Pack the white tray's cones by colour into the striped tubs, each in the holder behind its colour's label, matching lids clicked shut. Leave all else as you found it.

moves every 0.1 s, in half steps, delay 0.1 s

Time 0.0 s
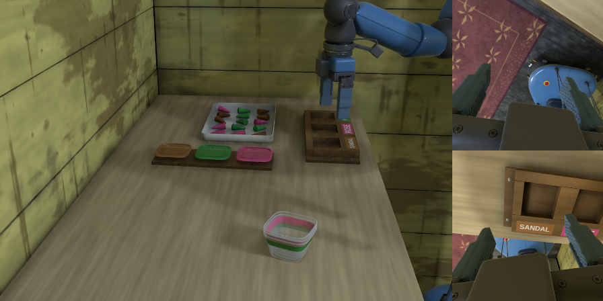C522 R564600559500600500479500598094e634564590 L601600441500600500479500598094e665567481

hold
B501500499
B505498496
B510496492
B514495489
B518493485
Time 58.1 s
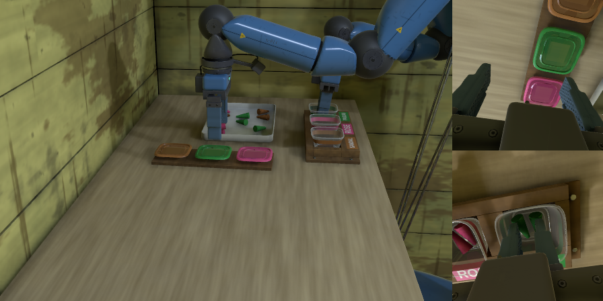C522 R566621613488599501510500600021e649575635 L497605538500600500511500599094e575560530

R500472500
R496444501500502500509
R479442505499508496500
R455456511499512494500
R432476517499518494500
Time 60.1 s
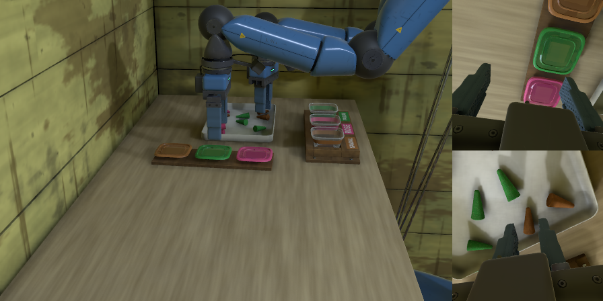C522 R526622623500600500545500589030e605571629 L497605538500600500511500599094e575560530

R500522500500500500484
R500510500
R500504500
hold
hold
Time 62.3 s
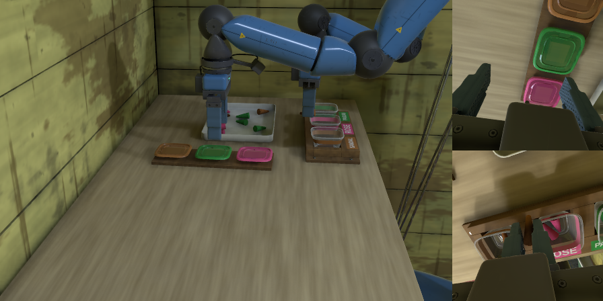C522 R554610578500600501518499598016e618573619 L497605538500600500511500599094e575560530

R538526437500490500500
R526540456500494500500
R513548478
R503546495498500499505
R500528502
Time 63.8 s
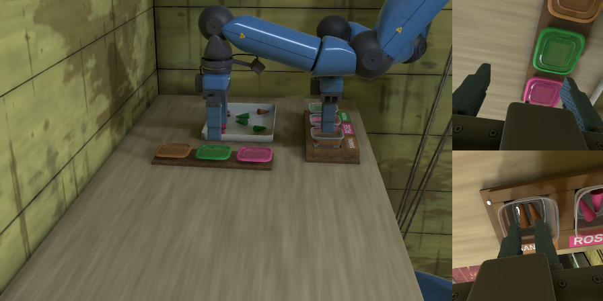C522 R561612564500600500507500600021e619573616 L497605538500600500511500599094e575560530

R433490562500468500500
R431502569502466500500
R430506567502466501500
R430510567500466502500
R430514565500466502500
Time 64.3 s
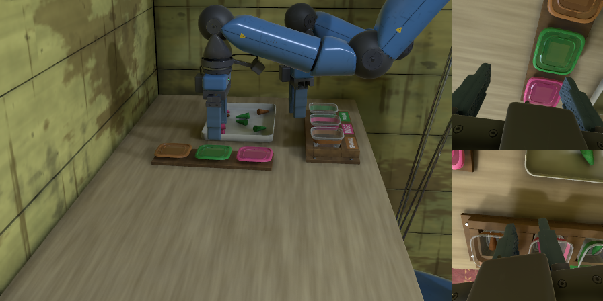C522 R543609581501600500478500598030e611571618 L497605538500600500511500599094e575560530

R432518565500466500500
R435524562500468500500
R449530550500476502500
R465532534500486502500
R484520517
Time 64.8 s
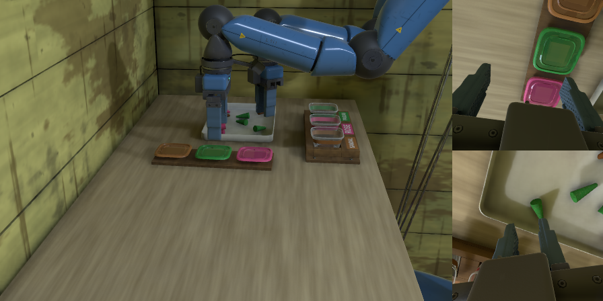C522 R525616598501600499451501587030e601568621 L497605538500600500511500599094e575560530

R497506503
hold
hold
hold
hold
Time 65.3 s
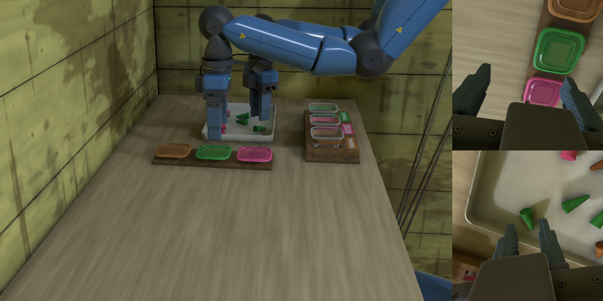C522 R523618600500600500449500586030e599567621 L497605538500600500511500599094e575560530

R500524500
R500546500500502500500
R502540500
R500522500500502502485
R500510500
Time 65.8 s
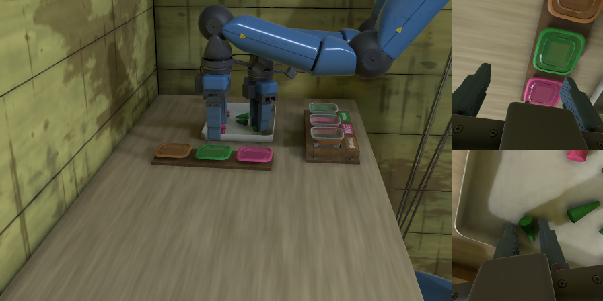C522 R523626600500600500450500586030e600568621 L497605538500600500511500599094e575560530

R502502500500500500500
R502500500
R500500500
hold
hold
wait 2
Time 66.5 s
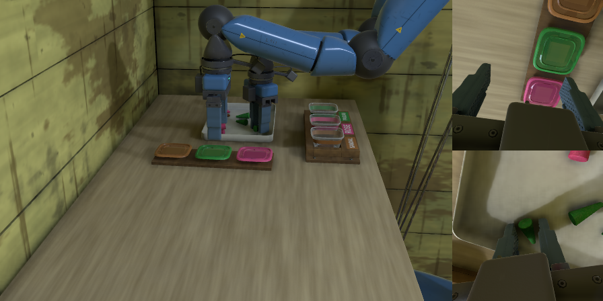C522 R523627600500600500450500587029e600568621 L497605538500600500511500599094e575560530

hold
R500500500500500500497
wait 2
R504472501500502500500
R511446503500504500500
R536442512501512504500
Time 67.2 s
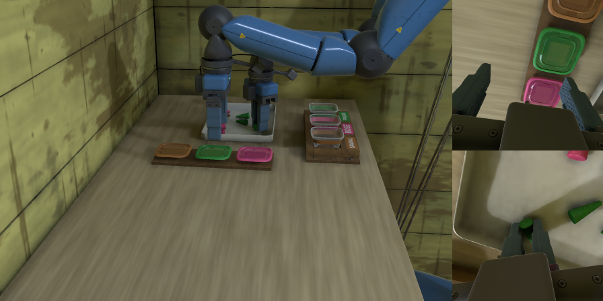C522 R523624600500600500451500587016e600568622 L497605538500600500511500599094e575560530

R563448519500520506500
R578460524500524506500
R587470527500526506500
R590480529497528505500
R590486529497528505500
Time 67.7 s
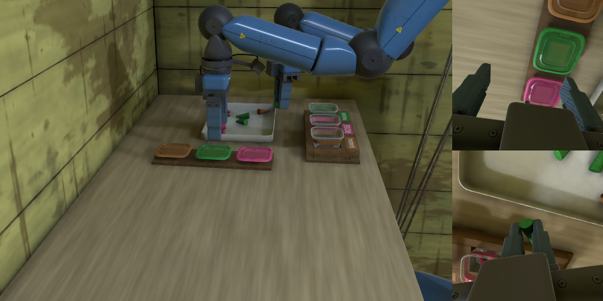C522 R540611605494600500467498594016e617574626 L497605538500600500511500599094e575560530

R592494530498526507500
R588504529498524507500
R569522522499520504500
R547540515499514502500
R524548506
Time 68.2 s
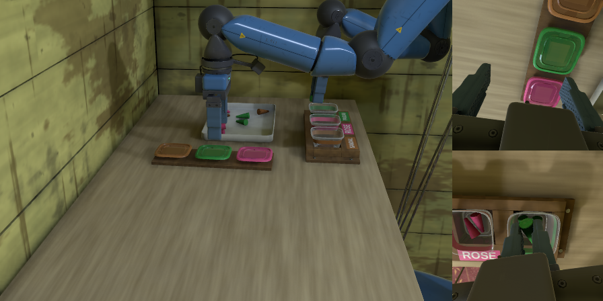C522 R563612613488599499490499600016e644576634 L497604538500600500511500599094e575560530

R506546500500500500505
R500528500
hold
R500500500
hold
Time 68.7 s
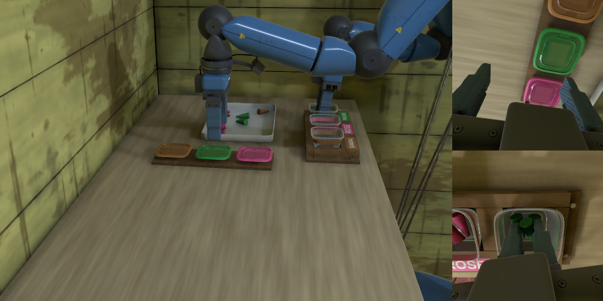C522 R566621614488599499492500600021e649575635 L497605538500600500511500599094e575560530

hold
hold
R500472500
R494444501500502498509
R473444507500504498500
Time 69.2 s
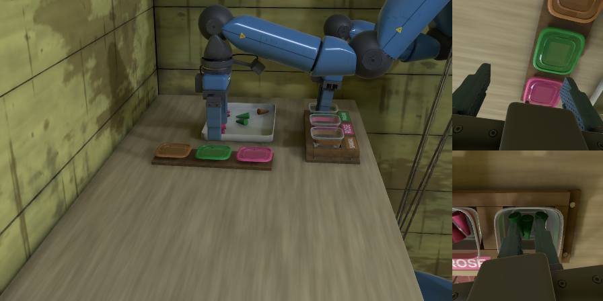C522 R566618614487599499492500600021e649575635 L497605538500600500511500599094e575560530

R447458511499506496500
R424476517500510494500
R410490521500512494500
R404500522500514494500
R404506522500514494500
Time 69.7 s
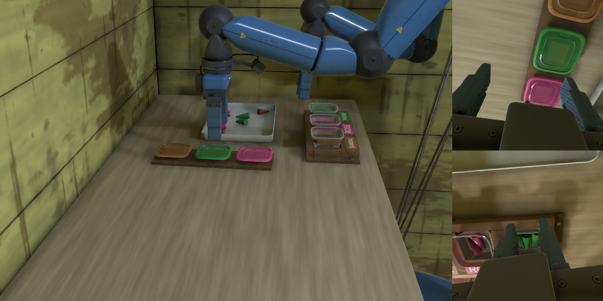C522 R550609617492600499500501600030e629576631 L497605538500600500511500599094e575560530

R408510521499512494500
R408514521499512494500
R408518521501512496500
R412522520501512496500
R430530516501510498500
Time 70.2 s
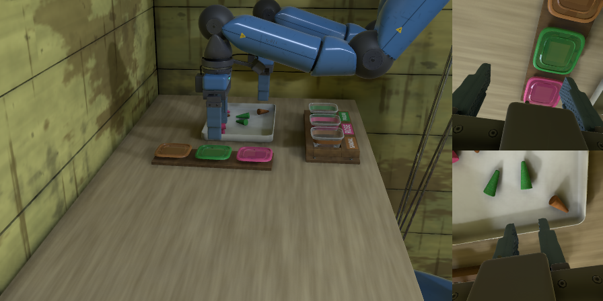C522 R524612623498600500512500599030e603569629 L497605538500600500511500599094e575560530

R453534512500506500500
R479522505500502500500
hold
hold
hold
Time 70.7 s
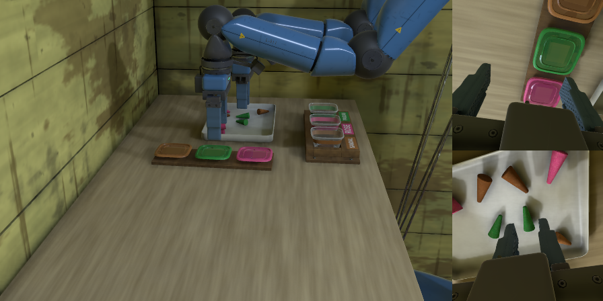C522 R512618626501600500517500598030e592564630 L497605538500600500511500599094e575560530

R500524498
R500546500500498500500
R502540500
R502522500500500502485
R502510500
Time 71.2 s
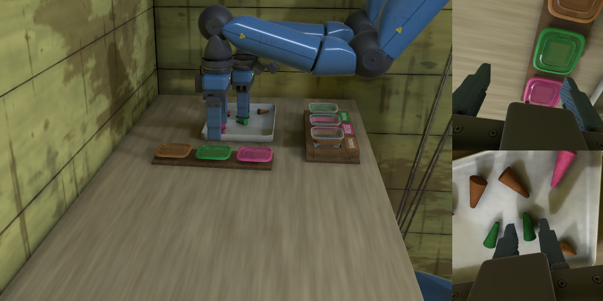C522 R512625626501600500516500599030e592564630 L497605538500600500511500599094e575560530

R502504500500500500500
hold
hold
hold
hold
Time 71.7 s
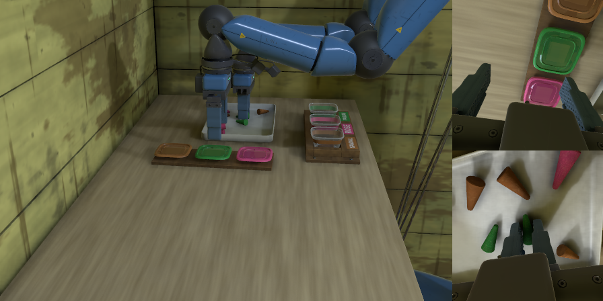C522 R513627626500600500517500599016e592564630 L497605538500600500511500599094e575560530

R500500500500500500497
hold
R500500500500500500496
R500500500500500500508
R504484499
R508456498
R532442494500498502500
R565444488501498504500
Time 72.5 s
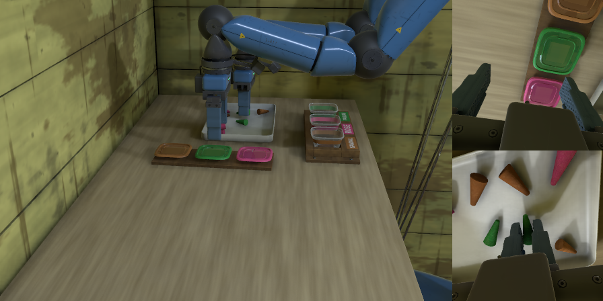C522 R513622626500600500517500599016e593565630 L497605538500600500511500599094e575560530

R588456482500498506500
R600468481500496506500
R604478480501496504500
R604484480501496504500
R604490478501496506500
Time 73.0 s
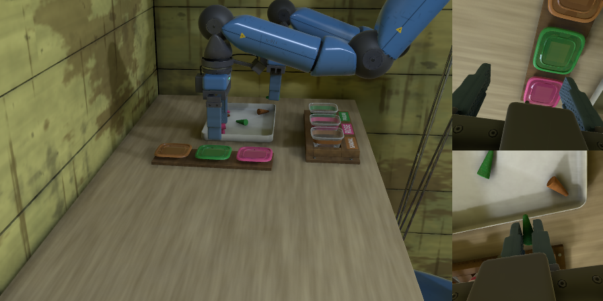C522 R536611621494600501514500599016e616574629 L497605538500600500511500599094e575560530

R606494479501496506500
R600506481501498504500
R588522482501498504500
R563536488
R530546495
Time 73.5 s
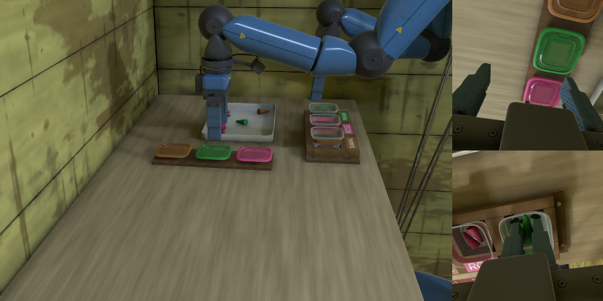C522 R564612616488599502511500599016e645576634 L497605538500600500511500599094e575560530

R508540498498500500510
R500520500500500500505
hold
hold
hold
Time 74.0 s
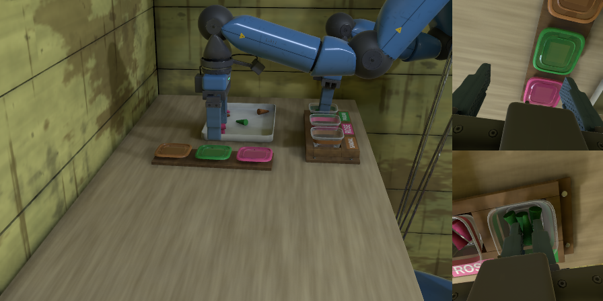C522 R567619615488599502510500599016e650575636 L497605538500600500511500599094e575560530

hold
R500500500
hold
hold
hold
R498472500
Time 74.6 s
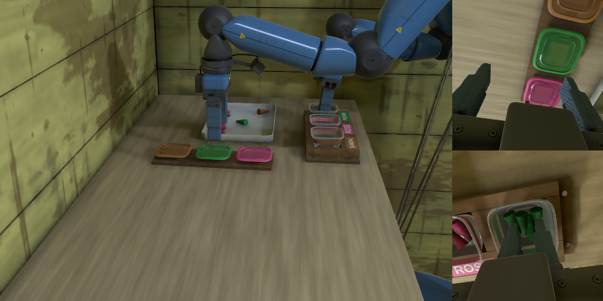C522 R567619615488599502510500599021e650575636 L497605538500600500511500599094e575560530

R489448499498502500509
R463450499498512499500
R434464498497522497500
R415480497497528495500
R406494497496532493500
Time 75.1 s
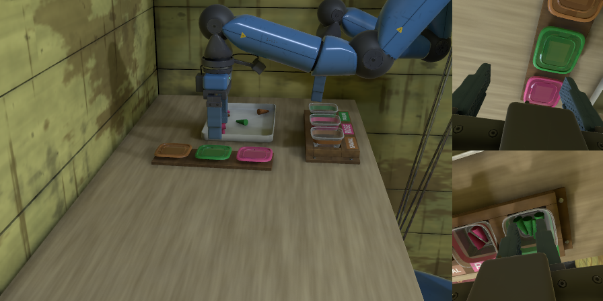C522 R560609615489599501519501598030e639576632 L497604538500600500511500599094e575560530

R404504497497534495500
R407508499497534495500
R409510498499534494500
R406512497499534494500
R406516497499532496500
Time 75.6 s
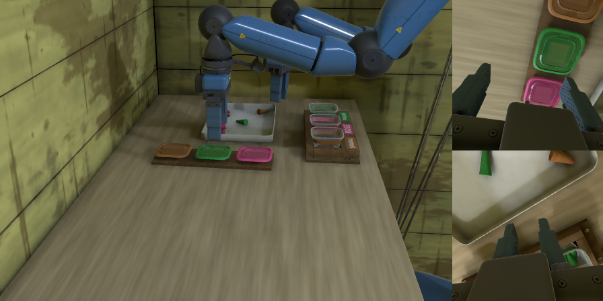C522 R533610614496600501550501587030e612572627 L497605538500600500511500599094e575560530

R411522498499532496500
R429530497500524498500
R452532498500512500500
R477522500498504500500
hold
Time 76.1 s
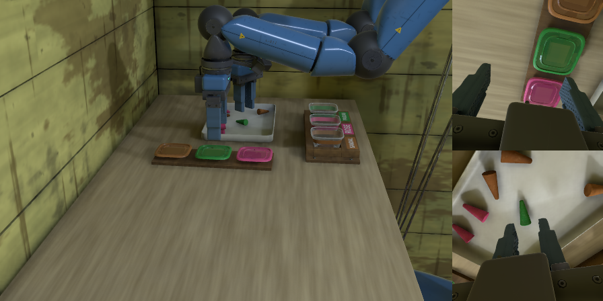C522 R512617613501600501569499572030e591563625 L497605538500600500511500599094e575560530

R500500500500500502500
hold
R500504500
R500524500
R500544500
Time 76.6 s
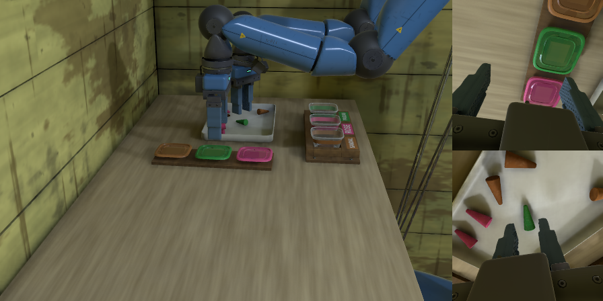C522 R511619613500600500570500572030e590563625 L497605538500600500511500599094e575560530

R502538500
R502520500500500500484
R500510500
hold
hold
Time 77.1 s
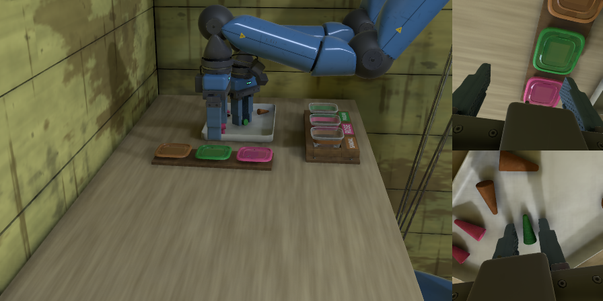C522 R511627613500600500570500572029e590563625 L497605538500600500511500599094e575560530

hold
hold
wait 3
R506472500
R516444500500498502500
R545442499501492504500
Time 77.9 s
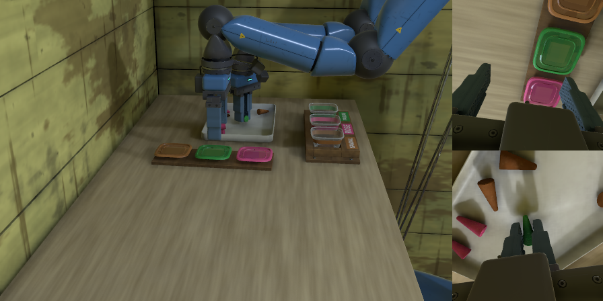C522 R512622613500600500569500572016e591563625 L497605538500600500511500599094e575560530

R576450499501486504500
R595462501503484503500
R603474499505484505500
R605482498505482505500
R605486498503482503500
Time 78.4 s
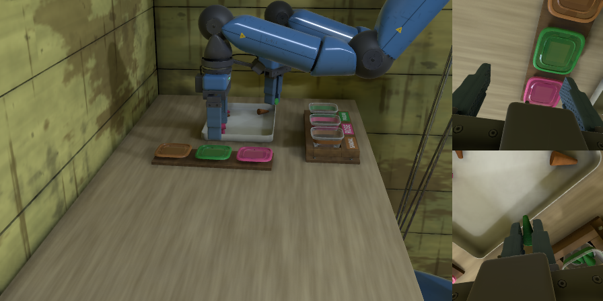C522 R534611613494600503559501581016e611572627 L497605538500600500511500599094e575560530

R605492498503482503500
R603498501505482505500
R597510500505484503500
R584522499503488503500
R553536499502494501500
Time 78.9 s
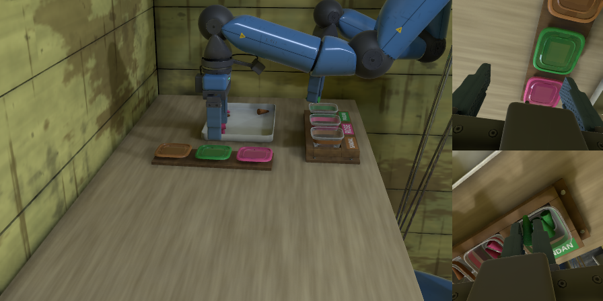C522 R562611613489599505545501589016e639576632 L497605538500600500511500599094e575560530

R523542500502498500505
R504528501
R500510500
hold
hold
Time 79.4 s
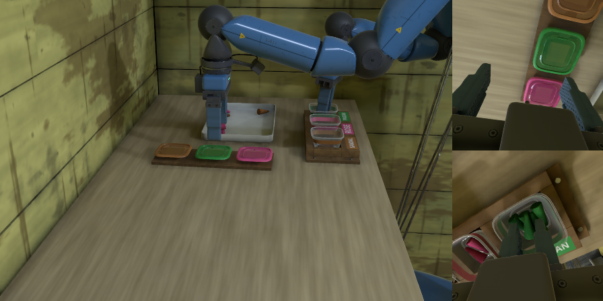C522 R567618613489599506544500590021e647576635 L497605538500600500511500599094e575560530

hold
hold
hold
R494476500
R484454500498500500509
